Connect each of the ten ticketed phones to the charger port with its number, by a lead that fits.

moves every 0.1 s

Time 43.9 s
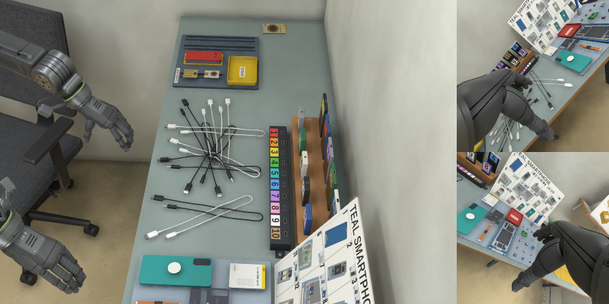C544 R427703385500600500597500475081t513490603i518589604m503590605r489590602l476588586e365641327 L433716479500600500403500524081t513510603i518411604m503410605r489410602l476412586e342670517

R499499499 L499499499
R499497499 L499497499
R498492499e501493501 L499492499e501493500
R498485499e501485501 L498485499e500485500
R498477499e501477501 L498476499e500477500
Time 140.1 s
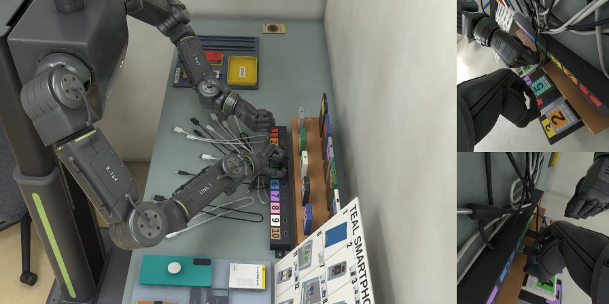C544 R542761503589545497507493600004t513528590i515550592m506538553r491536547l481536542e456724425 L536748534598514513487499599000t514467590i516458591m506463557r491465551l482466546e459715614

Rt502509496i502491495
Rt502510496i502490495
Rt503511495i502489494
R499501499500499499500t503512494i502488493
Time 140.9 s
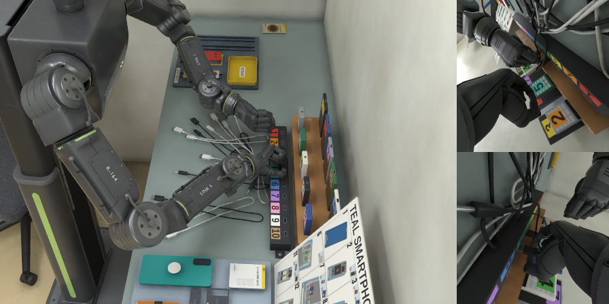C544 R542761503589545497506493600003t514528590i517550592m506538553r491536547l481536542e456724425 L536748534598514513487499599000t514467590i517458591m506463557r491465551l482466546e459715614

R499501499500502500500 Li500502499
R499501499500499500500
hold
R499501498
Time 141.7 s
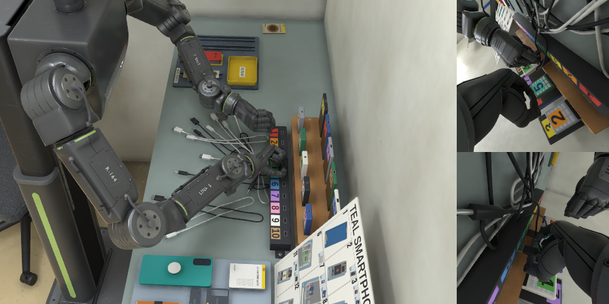C544 R542761503589545496508493599003t514528590i517550592m506538553r491536547l481536542e455724426 L536748534598514513487499599000t515467590i516458591m506463557r491465551l482466546e459715614

R499502497500499500500t505527480i504475478
R499502498i506475479
R499504497500502500500t506527480m500500499r500500499
R499504497499506500500
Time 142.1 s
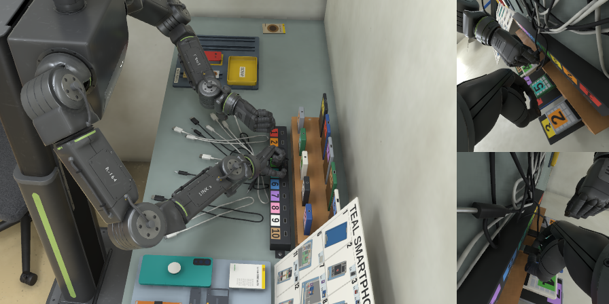C544 R542762502589545497507493599002t513530590i515551591m506538553r491536548l482535543e455724425 L536748534598514513487499599000t515467590i516458591m506463557r491465551l482466546e459715614

R499505497499505500500 Li500501499
R499506497500501500500
R499507497
R500508497
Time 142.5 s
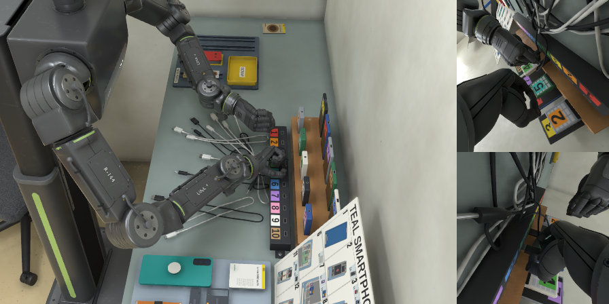C544 R542762502589544494510492599001t512531589i515551591m506538552r492536547l482535543e454726427 L536748534598514513487499599000t515467590i516457591m506463557r491465551l482466546e459715614

R500508496
R499508496499500500500
R499508496
R499509496
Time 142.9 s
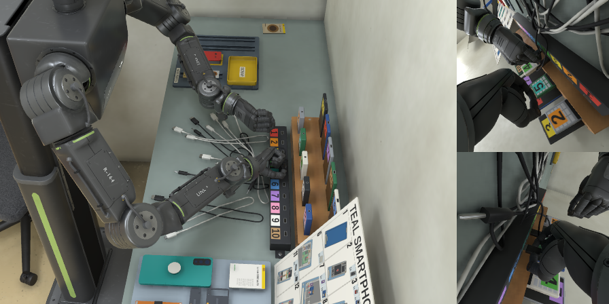C544 R542763502590544495510492599001t511532589i515552591m506538552r492536547l482535543e454726427 L536748534598514513487499599000t515467590i516457591m506463557r491465551l482466546e459715614

hold
hold
hold
hold
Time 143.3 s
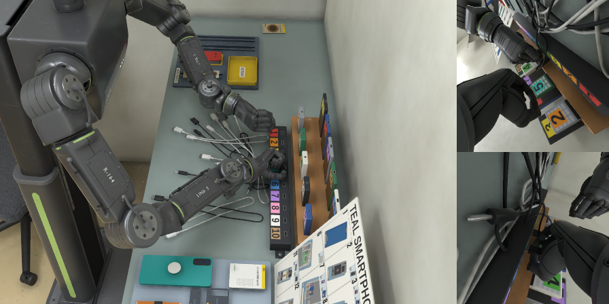C544 R542764502589544495510493599000t511532589i515553591m506538552r492536547l482535543e453726427 L536748534598514513487499599000t515467590i516457591m506463557r491465551l482466546e459715614

hold
hold
hold
R499502498
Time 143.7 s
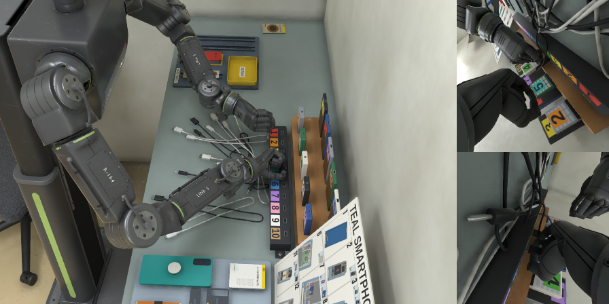C544 R542764502589544495510493599000t511532589i515553591m506538552r492536547l482535543e453726427 L536748534598514513487499599000t515467590i516457591m506463557r491465551l482466546e459715614

R499499500t508523482
Rt507517489i505478486m500500502r500500501l500500501
Rt504503498i501491496m500500505r500499505l501498502
Rt503492502i500503500m500499509l500499504
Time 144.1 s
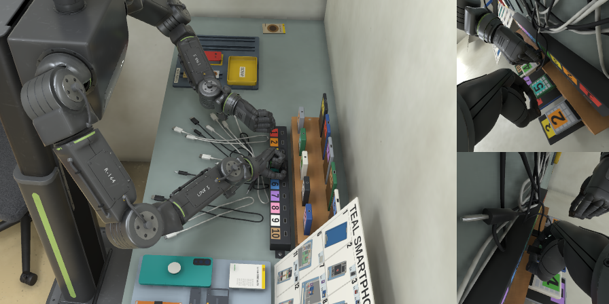C544 R542764502589545494510493599001t512531589i515552591m506537554r492535548l482534544e454726427 L536748534598514513487499599000t515467590i516457591m506463557r491465551l482466546e459715614

Rt502490503i499505500r500498507l500499503
Rt502490502i499506500r500499504
Rt501495500m499500502l500500501
Rt500499499m499500502r500500501l500500501
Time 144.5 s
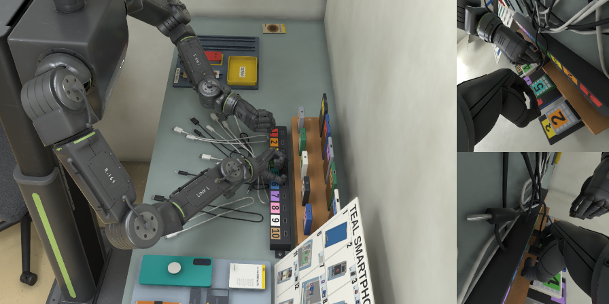C544 R542764502589545494510493599014t514521591i514557591m505537562r492534555l482533547e453726427 L536748534598514513487499599000t515467590i516457591m506463557r491465551l482466546e459715614

R499498501t500501499i500502500m500500501r500500501
R499494501498498497500m500500501l500500501
R498489502496497494500l500500501
R497485503494496491500i500502501l500500501
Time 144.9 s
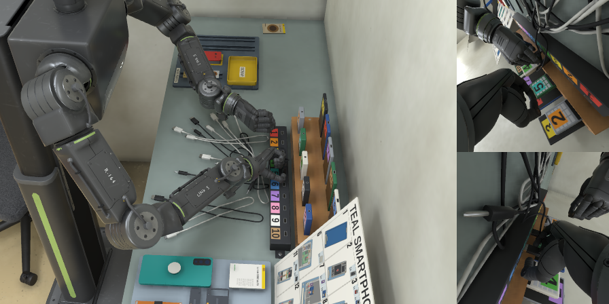C544 R542763502590542495508495600013t514522590i515557591m505536563r492534555l482533548e454726426 L536748534598514513487499599000t515467590i516457591m506463557r491465551l482466546e459715614

R497485503493496491500i499501501l500500501
R498488502m500500499
Rl501499501 Lt500499499
Ri500499500
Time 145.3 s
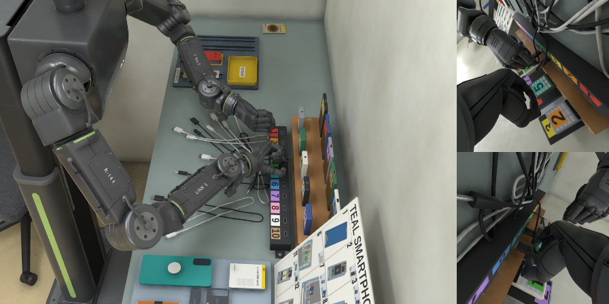C544 R541759503594535496505500600013t514522590i514558592m505536562r492534555l482533549e454725425 L536748534598514513487499599000t515467590i516457591m506463557r491465551l482466546e459715614

R499499500500500499500i500498500
hold
hold
hold
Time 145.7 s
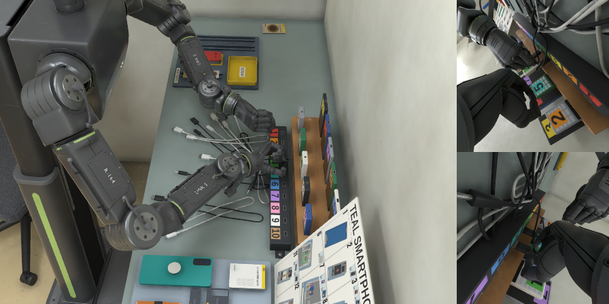C544 R541758503594534496505500600013t514522590i514557592m505536562r492534556l482532550e454725426 L536748534598514513487499599000t514467589i516458591m506463557r491465551l482466546e459715614

R501499500
R502499501t500502500i500497500
R502499501t500505500i501494500
Lt500498500
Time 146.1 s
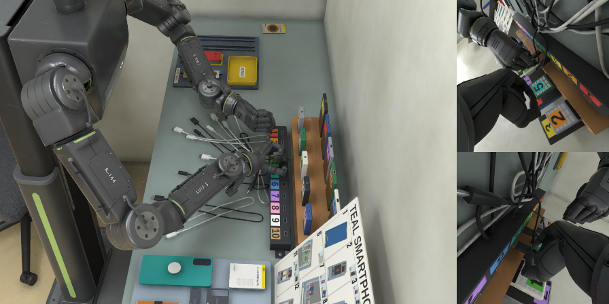C544 R542758503594534496505500600008t514524590i515553592m505536562r492534556l482532550e454725426 L536748534598514513487499599000t514467589i516458591m506463557r491465551l482466546e459715614

Ri501494500
Rt500502500i500494500
Ri500494500 Li501502499
Rt500502500i501494499 Lt501498499
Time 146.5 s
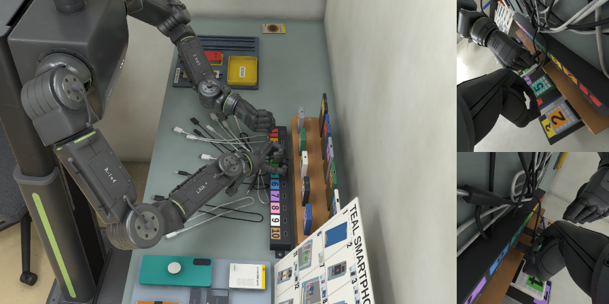C544 R542758503594534496505500600002t514527591i515547593m505536562r492534556l482532550e454725426 L536748534598514513487499599000t514467590i517458591m506463557r491465551l482466546e459715614

Rt500503500i501495499 Li500502499
Rt500504500
Rt500504500
Rt501505497i501494496
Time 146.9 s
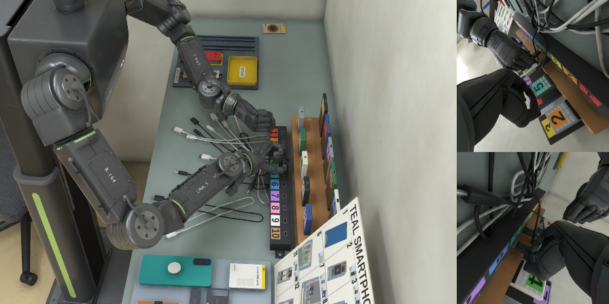C544 R542758503594534496505500600000t514530591i516545592m505536562r492534556l482532550e454725426 L536748534598514513487499599000t514467590i516458591m506463557r491465551l482466546e459715614

Rt502516490i503484488m500500498r500500498l500501499
Rt503518488i504482486m500500497l501500498
R499501498t502513493i503487491r500500497
R498503498t502516491i503485489m500500497l501500498
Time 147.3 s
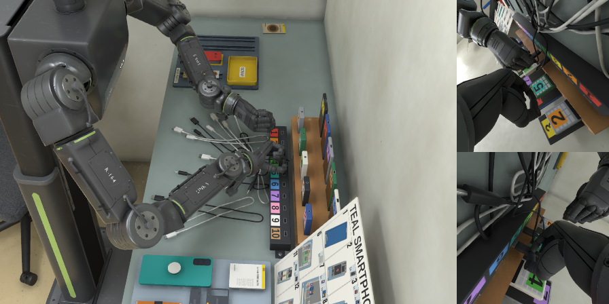C544 R542758503594534496505500600000t515531590i516543591m505536559r492533554l483533548e454725426 L536748534598514513487499599000t514467590i516458591m506463557r491465551l482466546e459715614

R498505497t503518488i504483486r500500498l500500498
R498506497t504521486i505480484m500500497r500500498l500500498
R498508496t504523483i505478480r500500498l500500498
R498510496t505525480i506477477m500500497r500500498
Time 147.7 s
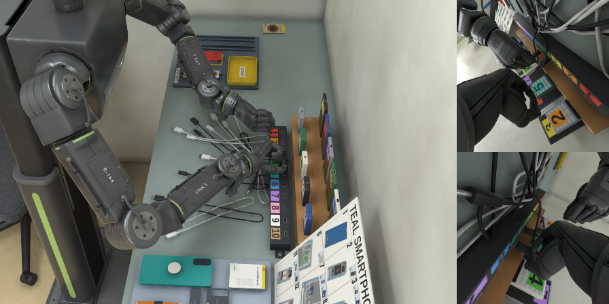C544 R542758503594533496504500600000t514532590i516543591m505536556r492533551l482533546e454725426 L536748534598514513487499599000t514467590i516458591m506463557r491465551l482466546e459715614

R499511496t505526478i507476475r500500498l500500498
R499512496i507475475m500500498r500500498l500501498
Rm500501498r500501498
hold
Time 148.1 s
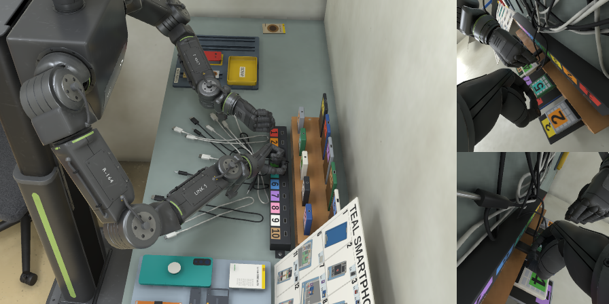C544 R542760503594533496504500600000t514534590i516545592m505537553r492534549l482534544e453726427 L536748534598514513487499599000t514467590i516458591m506463557r491465551l482466546e459715614

hold
hold
R499505497r499501499l500501499
R499502498
R499500499
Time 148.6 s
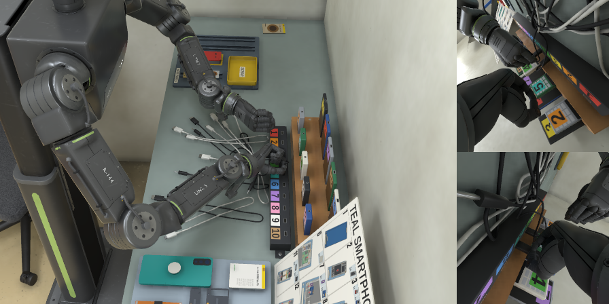C544 R542760503594534496505500600000t514534590i516545592m505537553r491535547l482535543e453726426 L536748534598514513487499599000t514467590i516458591m506463557r491465551l482466546e459715614

R499497500
hold
Rt506524479r500501500
Rt504517487i505481484m500500502r500500501l500500501
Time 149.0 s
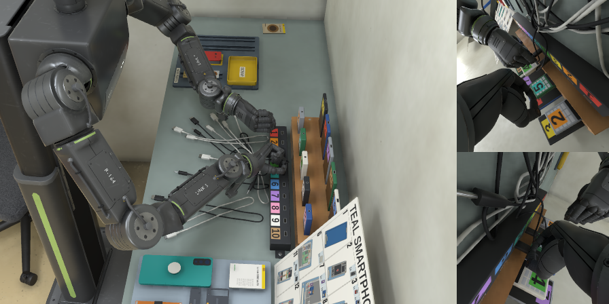C544 R542759503594534496505500600000t515534590i516544591m505537553r491535547l482535543e453726426 L536748534598514513487499599000t514467590i516458591m506463557r491465551l482466546e459715614

Rt501503497i501497496m500499506r500499505l500499503 Li501501499
Rt500489501i499511500l501498506
Rt499487501i498514500m500500507l500499504 Lt500499499
Rt499486502i498514501
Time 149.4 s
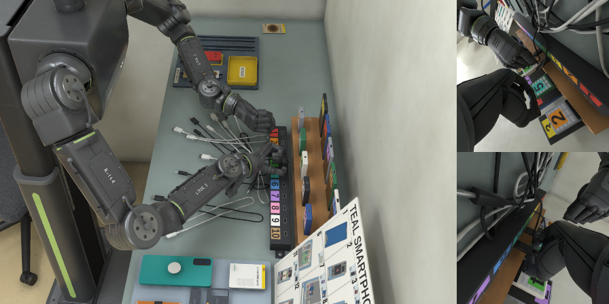C544 R542759503594534496505500600009t515524591i515555591m505536560r491534552l482533548e453725426 L536748534598514513487499599000t514467590i517457591m506463557r491465551l482466546e459715614

Rt499494500i499506500m500500504r500500502l500500501
Ri500501500l501499502
R498499500t500501499m500500501
R494497500t500501500i500499500r500500502
